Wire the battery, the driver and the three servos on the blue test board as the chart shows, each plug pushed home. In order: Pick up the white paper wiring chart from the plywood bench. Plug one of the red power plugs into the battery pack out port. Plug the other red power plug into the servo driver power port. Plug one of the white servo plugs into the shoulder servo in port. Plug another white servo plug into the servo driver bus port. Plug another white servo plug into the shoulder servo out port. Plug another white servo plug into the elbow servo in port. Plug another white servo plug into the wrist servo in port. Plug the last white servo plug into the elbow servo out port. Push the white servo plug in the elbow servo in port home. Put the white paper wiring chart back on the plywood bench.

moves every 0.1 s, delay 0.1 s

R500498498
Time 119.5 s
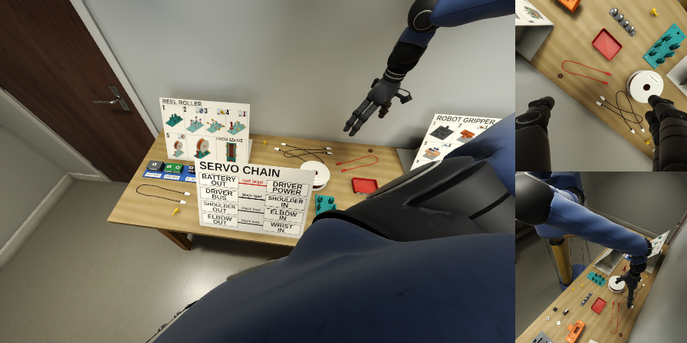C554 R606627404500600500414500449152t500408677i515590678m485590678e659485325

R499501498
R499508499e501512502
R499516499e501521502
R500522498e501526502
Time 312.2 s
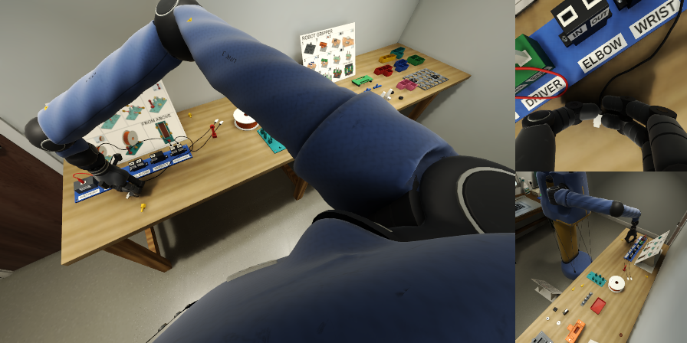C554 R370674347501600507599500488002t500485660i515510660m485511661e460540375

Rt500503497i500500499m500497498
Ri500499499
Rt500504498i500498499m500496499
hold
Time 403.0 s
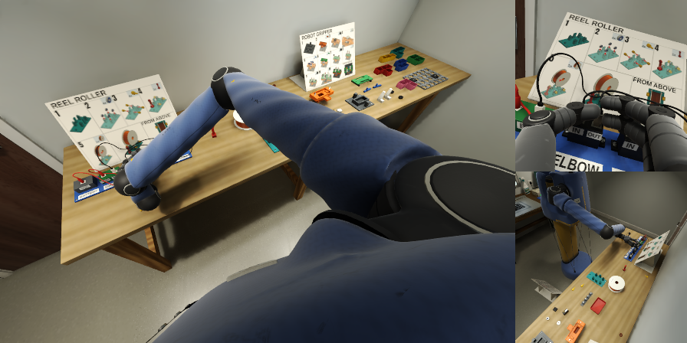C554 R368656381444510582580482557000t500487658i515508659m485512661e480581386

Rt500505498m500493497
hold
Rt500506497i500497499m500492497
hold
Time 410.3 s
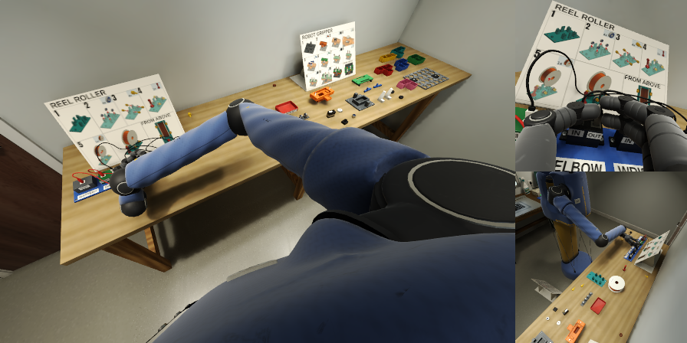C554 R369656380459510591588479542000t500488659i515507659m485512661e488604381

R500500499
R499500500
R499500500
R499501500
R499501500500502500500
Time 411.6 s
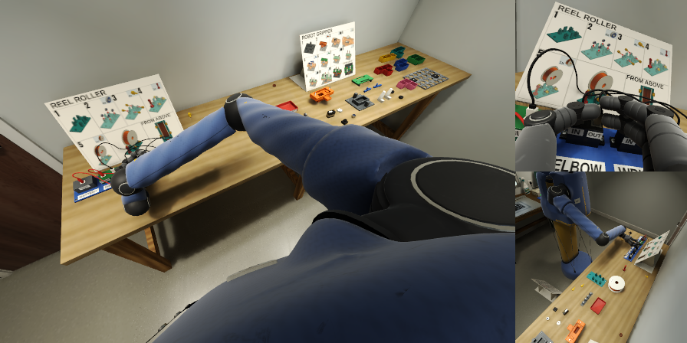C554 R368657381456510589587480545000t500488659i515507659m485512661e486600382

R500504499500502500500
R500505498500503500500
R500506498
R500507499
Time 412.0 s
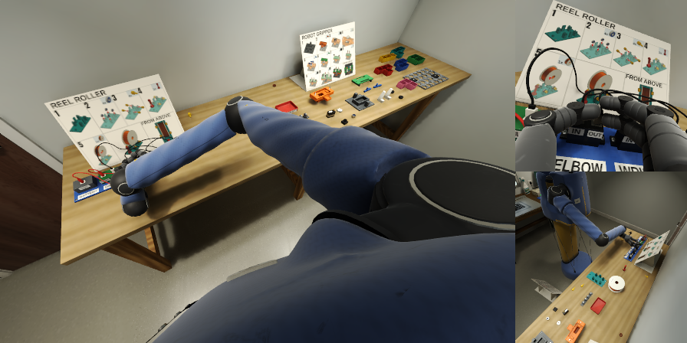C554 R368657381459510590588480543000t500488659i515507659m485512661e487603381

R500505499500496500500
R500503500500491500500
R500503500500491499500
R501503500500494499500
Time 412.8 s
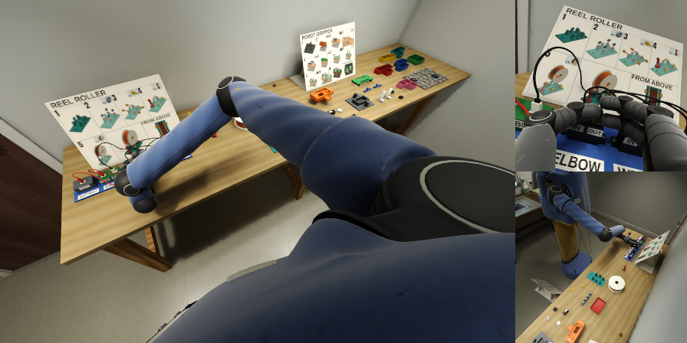C554 R368658381448510585583480553000t500488659i515507659m485512661e482588385

R501506500
R501507500
hold
hold
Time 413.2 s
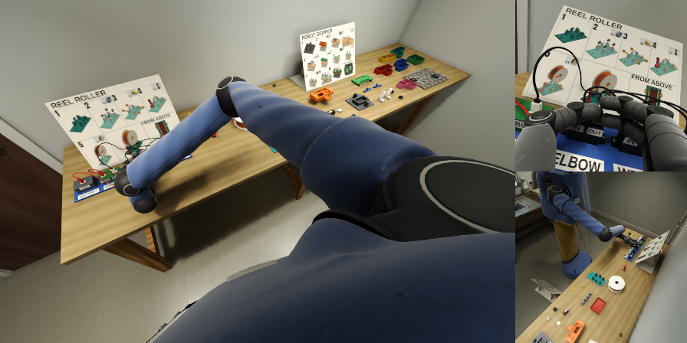C554 R368658381448510585583480553000t500488659i515507659m485512661e482588385

R500504500t500505497i500498499m500492497
R500501499
R500500499t500502498i500501500m500496498
Rt500496499i500508501m500502499
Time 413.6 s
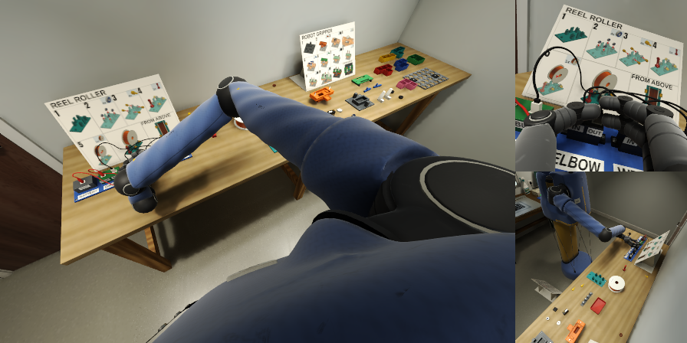C554 R368658381449511585583480553000t500488659i515506659m485512661e482588385

Rt500493500i500512501m500506499
Rt500492501m500507500
Rt500492501m500506500
Rt500493501
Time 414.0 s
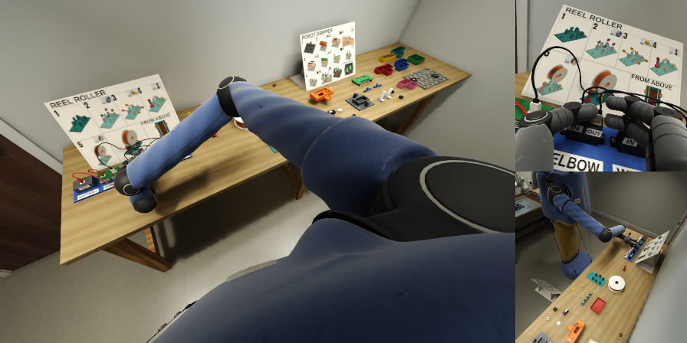C554 R369658381448511585583480553011t500483658i515517660m485517660e483588385

Rm500501500
Rt500496502
hold
hold
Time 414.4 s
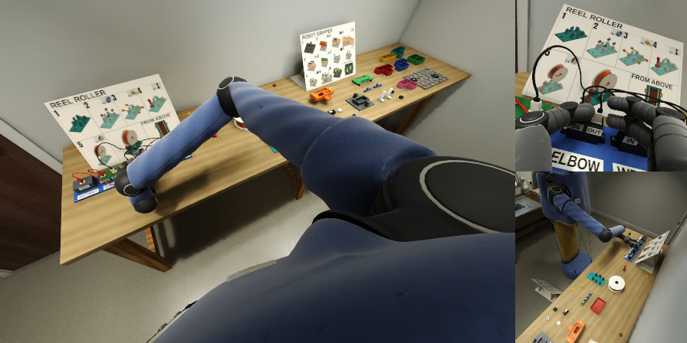C554 R369658381448511585583480553017t500479658i515518660m485519660e483588385

hold
R502498494t500496502i500502500m500502500
R505496488
R508493483t500498501i500502500
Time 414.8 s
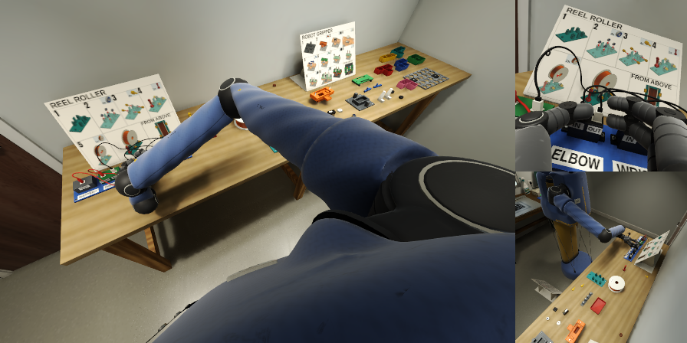C554 R370658379448511585583480553020t500476659i515519660m485519660e484589385

R511489478t500502499
R514482474
R515475470
R516466470
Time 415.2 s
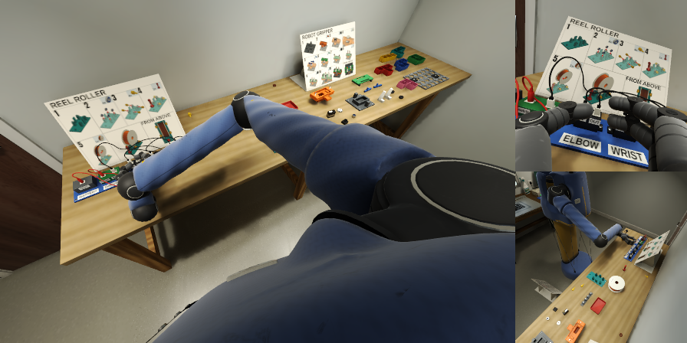C554 R375652370449511585583480553021t500477659i515520660m485521660e492600385

R514459472t500501500e520522498
R511461478e514513499
R507468484
R503482491
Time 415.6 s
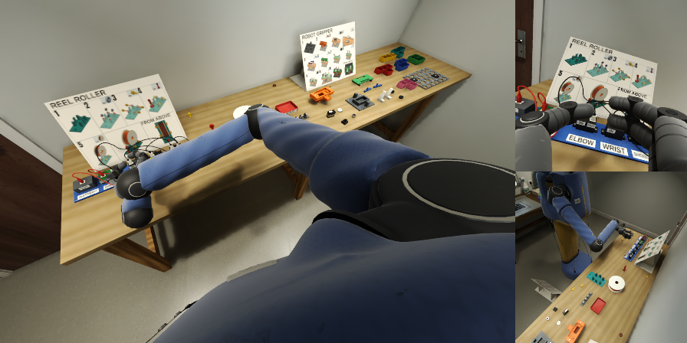C554 R381636360449512585583480553020t500478659i515520660m485521660e501611384

R501493496
hold
hold
hold
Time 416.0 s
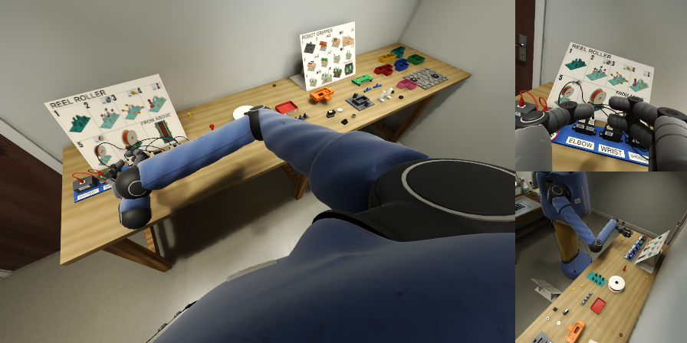C554 R381633359448511585583480553020t500478659i515520660m485521660e503612383

Rt500492507i500508507m500508507
Rt500473517i500530518m500529518
Rt500447520i500548520m500548520
Rt500442511i500555511m500555511
Rt500460502
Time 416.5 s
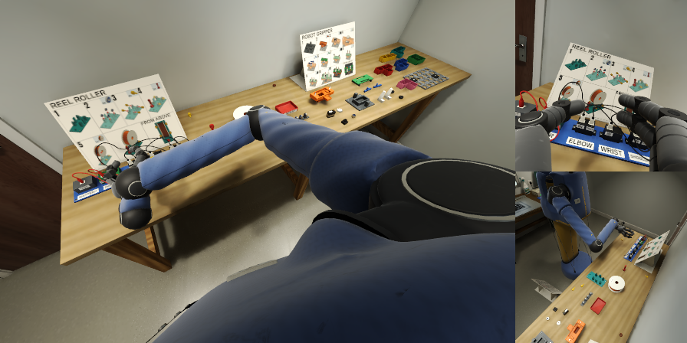C554 R381633359448510585583480553072t500452676i515547678m485547677e502612383

Rt500478496i500521498m500520498
Ri500512497m500512497
Ri500507498m500507498
hold
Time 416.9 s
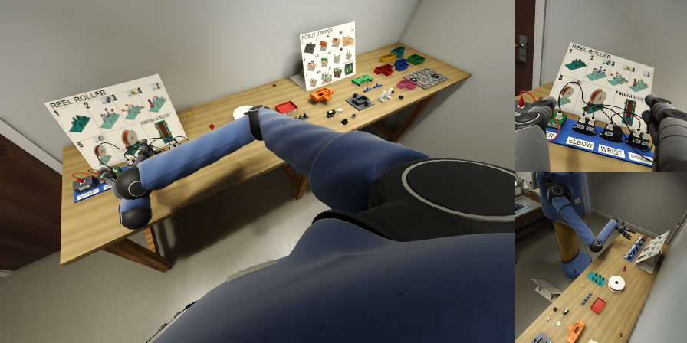C554 R381633359448510585583480553152t500410677i515586679m485586679e502612383

hold
Rm500501500
hold
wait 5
R487512503500504502500t500505500i500496500m500496500e485499495
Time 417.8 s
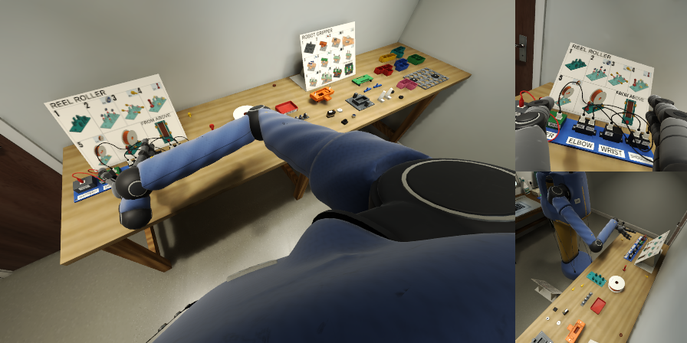C554 R381633359448510585583480553152t500408676i515590678m485591678e502612383

R475524507499508504500t500513500i500488500m500488500e470494491
R469529508499510505500i500488500m500488500e463489489
R471527508499510505500t500510500i500489500m500489500e464489488
R479519505499507503500t500507500i500489500m500489500e475494490
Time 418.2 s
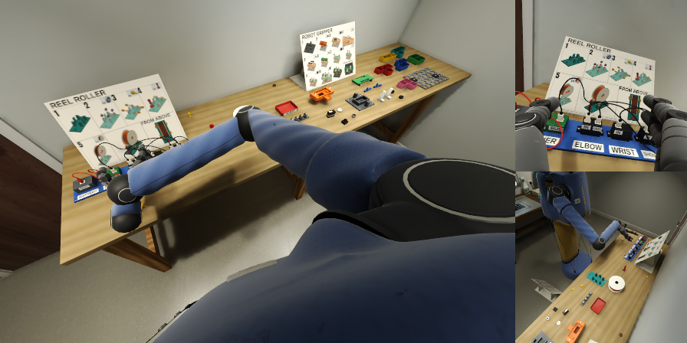C554 R373642362457509590588485544138t500419677i515579679m485580678e492610380

R489511502499503501500t500506500i500489500m500489500e487497495
R496504501t500506500i500489500m500489500
Rt500506500i500489500m500489500
Rt500507500i500489500m500489500
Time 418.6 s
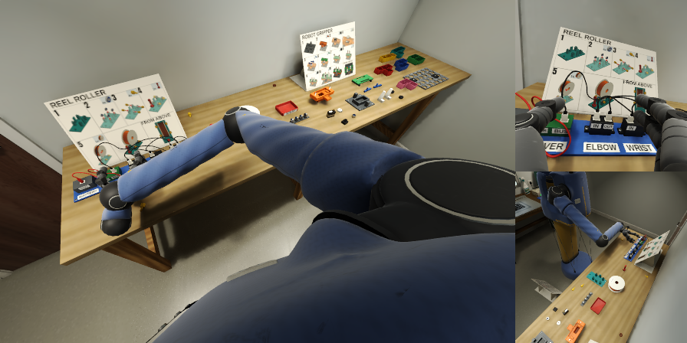C554 R367648364463508593592488538117t500427677i515567678m485567678e485609377

Rt500508500i500489500m500489500
Rt500508500i500489500m500489500
Rt500509500i500489498m500488499
Rt500509500i500488493m500488494
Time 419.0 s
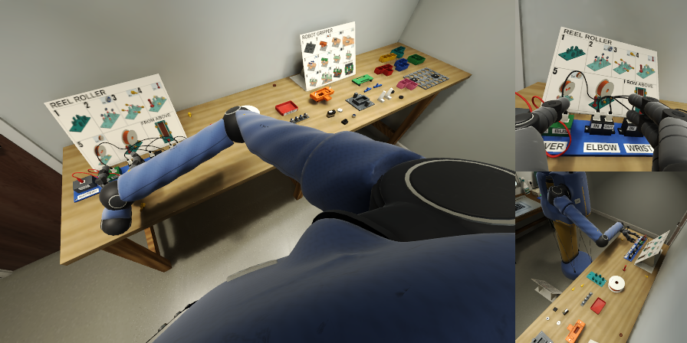C554 R367648364463509592592488538096t500436677i515554678m485554678e485608377

Rt500509500i500488488m500488489
Rt500509500i500487484m500487484
Rt500509498i500489488m500489487
Rt500511490i500490493m500490492
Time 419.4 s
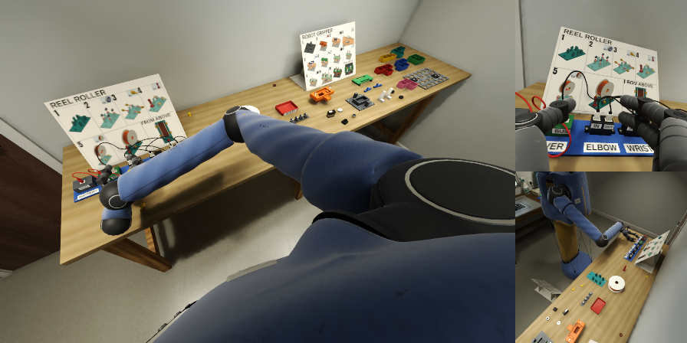C554 R367648364462509592592488538068t500447677i515537667m485538668e485608377

Rt500512486i500491498m500491498
Rt500512485i500489500m500489500
Rt500511490i500495500m500495500
Rt500509495i500495500m500495500
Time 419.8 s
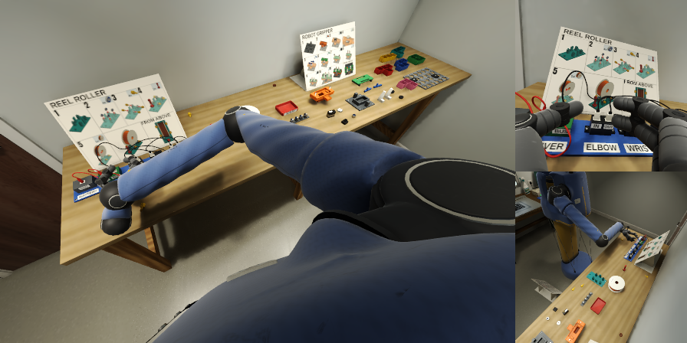C554 R367648364462509592592488538041t500462664i515525660m485526660e485608377

Rt500507499
Rt500505500
Rt500506500
Rt500503499m500499499
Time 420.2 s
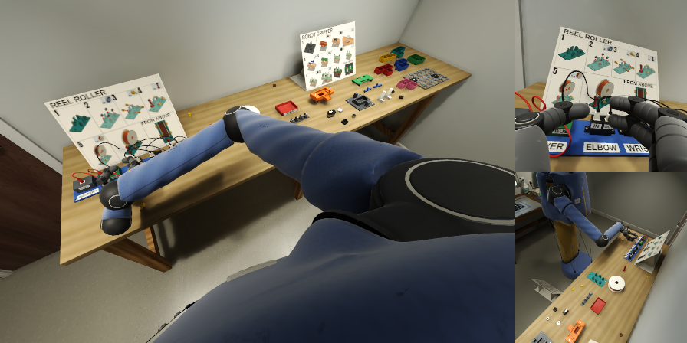C554 R367648364462509592592488538027t500472659i515521660m485521660e485608377

Rt500506497i500496498m500495498
Rt500501500i500499500m500499500
Rt500504499i500496499m500496499
Rt500501502i500502501m500502501
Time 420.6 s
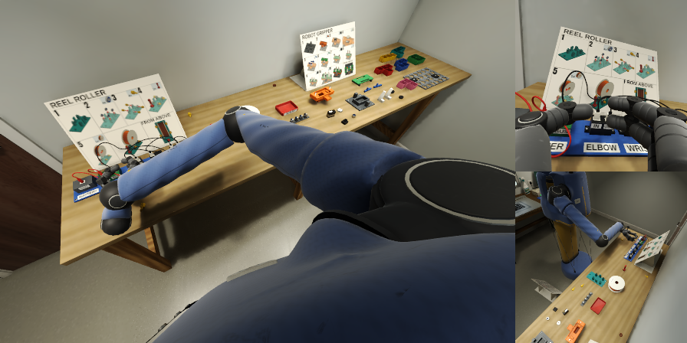C554 R367648364462509592592488538018t500478658i515518659m485518659e485608377

Rt500501501
hold
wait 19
R497505507t500502500i500499500m500499500
R494512515t500507497i500495498m500495498
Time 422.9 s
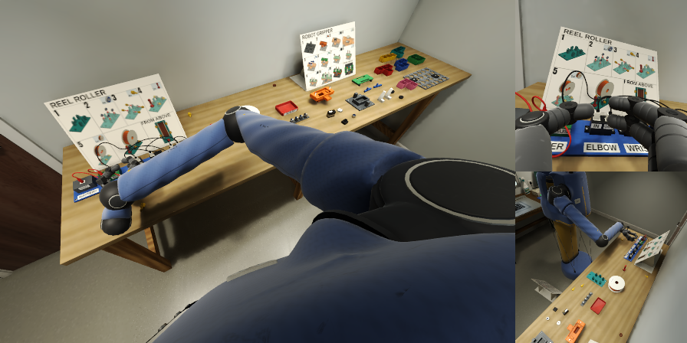C554 R367648364462509592592488538020t500478659i515520660m485520660e485608377

R492514519t500503499i500498499m500498499
R492513518500501500500t500507496i500494497m500494497
R495509513t500500501i500499500m500499500
R497505507t500504499i500496499m500496499
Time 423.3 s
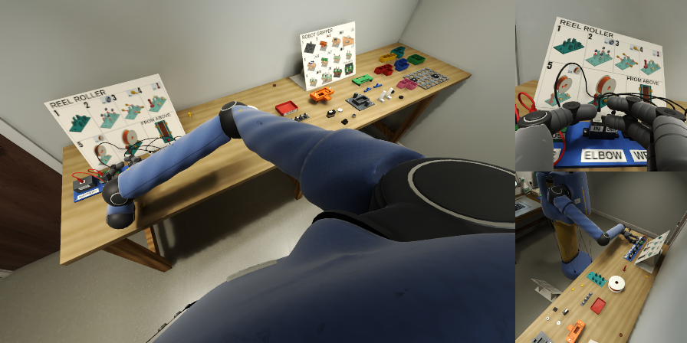C554 R364654372463508593592488537011t500483657i515517659m485517659e482604377

R499501502t500499501i500501501m500500501
Rt500497502i500502502m500502502
hold
hold
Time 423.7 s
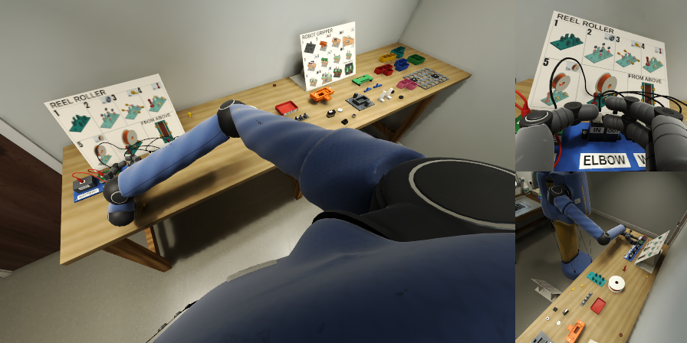C554 R364656374463508593592488537009t500484657i515516659m485515659e481603377

R498500502
R497501505
R497500505
R498500504
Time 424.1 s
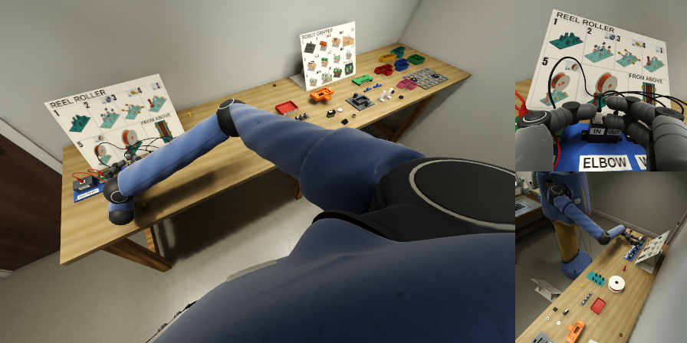C554 R363656375463508593592488537013t500482659i515517660m485517660e481602378

hold
R499499500
Rt500505500i500496500m500496500
Rt500506500i500495500m500495500
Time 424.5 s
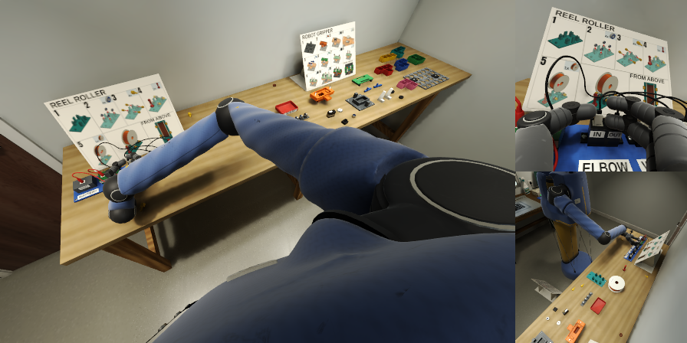C554 R362657377463508593592488537013t500482659i515517660m485517660e480601378

Ri500495500m500495500
Rt500504500i500495500m500495500
Rt500503500i500495500m500495500
Rt500498500i500495500m500500499
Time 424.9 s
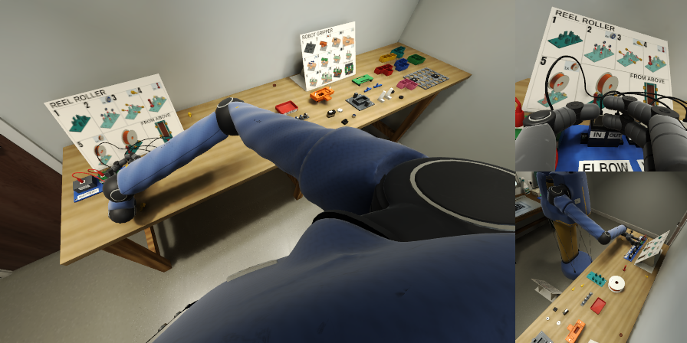C554 R362657377463508593592488537003t500487659i515512660m485513661e480601378

Rt500500499i500500499m500498498
Rt500502497i500500498m500496497
Rt500505497i500499498m500495498
R500499498
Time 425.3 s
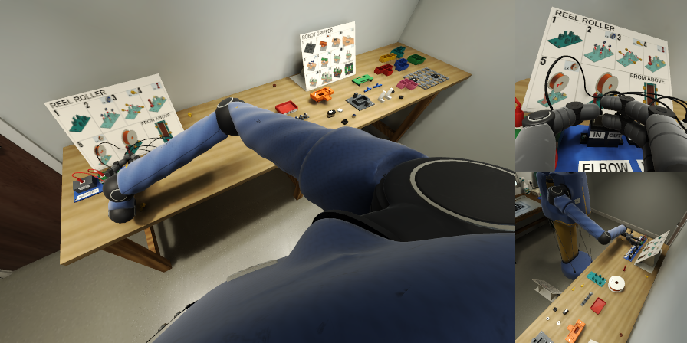C554 R362657377463508593592488537001t500487659i515509659m485512660e480601378

hold
Ri500499500m500494497
hold
Ri500499500
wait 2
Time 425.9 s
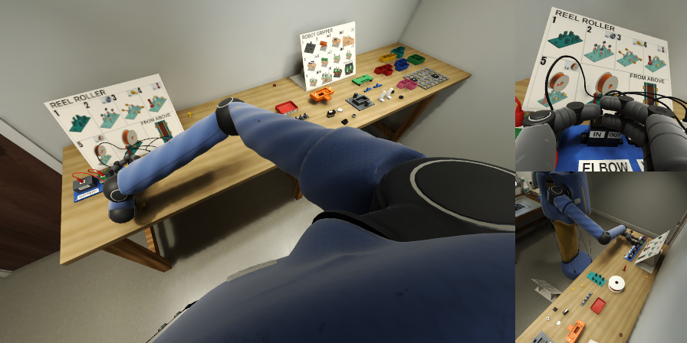C554 R362657377463508593592488537000t500487658i515507658m485512661e481601378

R500501499
R500504498500499500500
R500505498
R499505498
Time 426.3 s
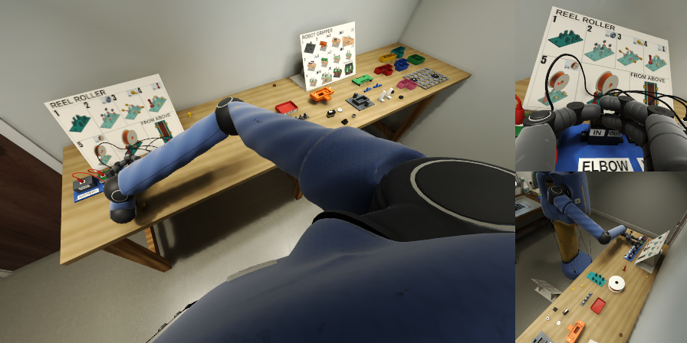C554 R362658377463508592592488538000t500488658i515507658m485513661e480601378

R499504499t500504499m500492496
R500504499
hold
hold
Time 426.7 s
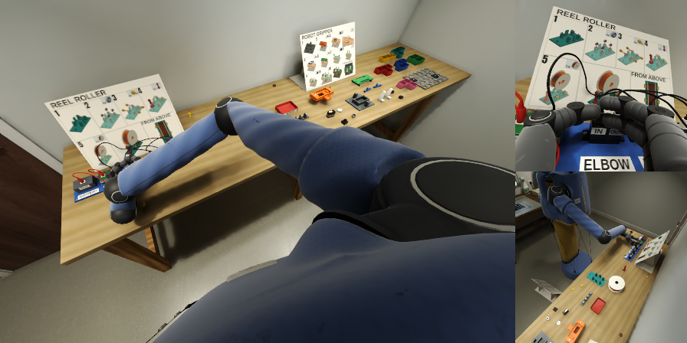C554 R362658377463508592592488538000t500488658i515507658m485513662e479601378

R500502499
R500500499t500502499m500493496
Rt500501500m500498499
Rt500499500i500501500m500501500
Rt500497500i500502500m500502500
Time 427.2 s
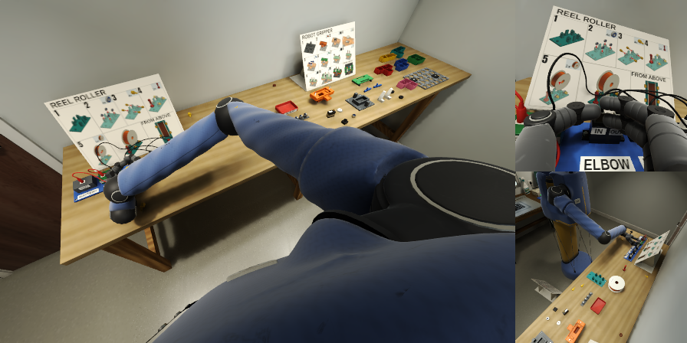C554 R362658376463509592592488538000t500488658i515507658m485513662e480601378

Rt500496500i500504500m500504500
Rt500495500i500505500m500505500
Rt500491501i500509501m500505499
Rt500491502
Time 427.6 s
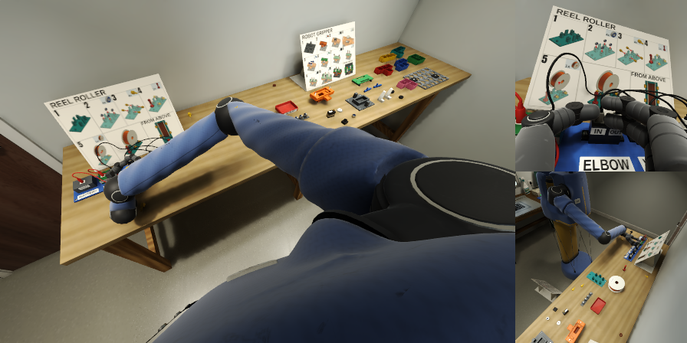C554 R362658377463509592592488538004t500486657i515510658m485516661e480601378

Rt500492502i500506502m500502499
Rt500499500m500500499
Rt500502500i500502501
hold
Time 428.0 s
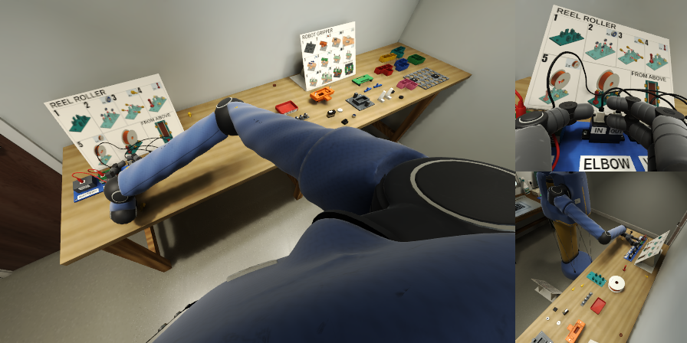C554 R362658376463509592592488538018t500477659i515517660m485519660e480601377

hold
R501498495t500499500i500502500m500501500
R503496491i500502500
R505494487
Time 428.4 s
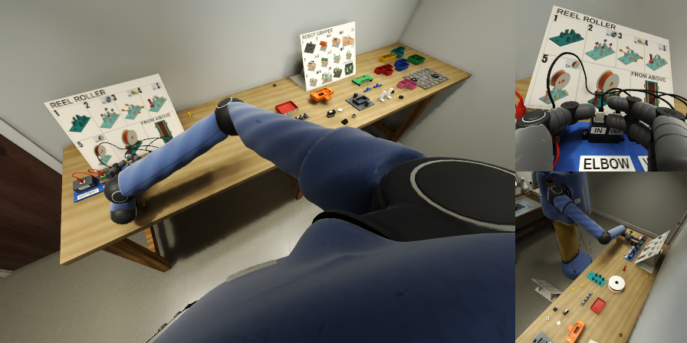C554 R363658376463509592592488538017t500480659i515519660m485519660e480601377

R507493484m500501500
R510491480501499499500
R513487478501497498500
R518484478502492495500
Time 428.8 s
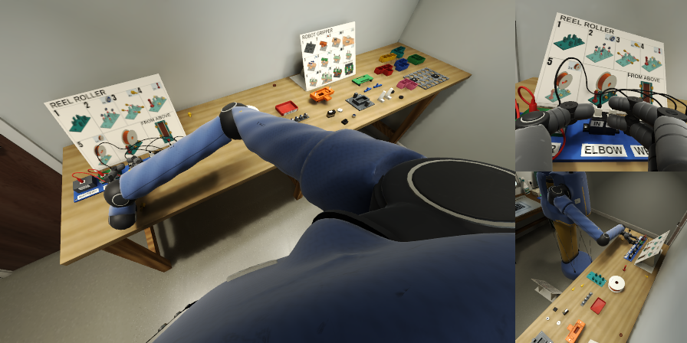C554 R366655370462509592591487539019t500479659i515520660m485520660e483606377

R523480482503487492500
R527478488506480488500e523461528
R529477494508476484500e521446531
R530476500508481479500e524449529
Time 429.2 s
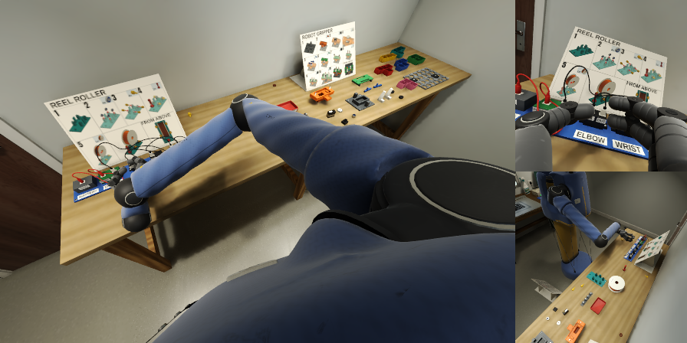C554 R375648362445510583580475555019t500479659i515520660m485520660e492599385

R529476502507491479500e535470523
R525478502497504492500e548510513
R523481502486515507500e553539503
R522483503482516515500
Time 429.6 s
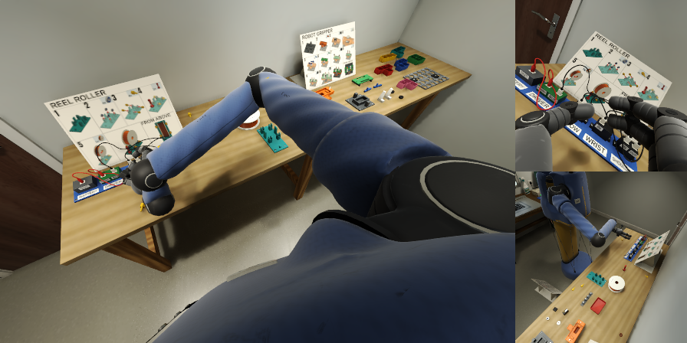C554 R387638362437519575562455564019t500479659i515520660m485520660e507589395

R519484502484511517500
R512488501490506513500
hold
R500498499
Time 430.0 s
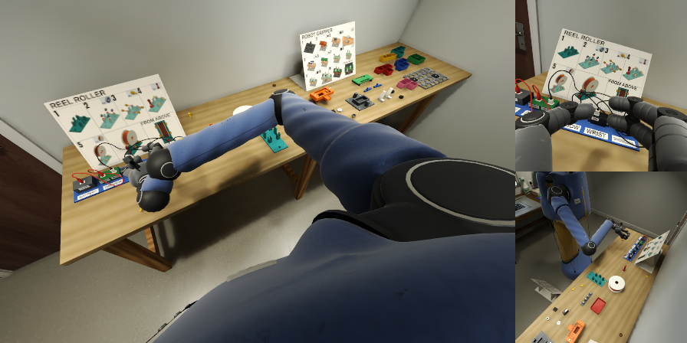C554 R395632364446527580579484559019t500479659i515520660m485520660e522603394

hold
hold
Rt500496503i500504503m500504503
Rt500481514i500520514m500520514
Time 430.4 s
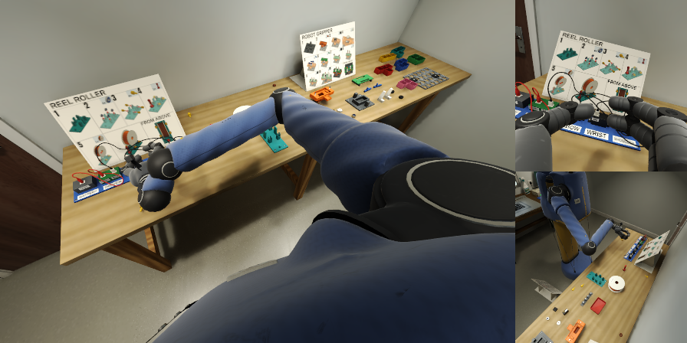C554 R396632364446526580580485558019t500479659i515520660m485520660e522602394

Rt500456521i500546521m500545521
Rt500444515i500560514m500560514
Rt500453505i500545505m500545505
Rt500473498
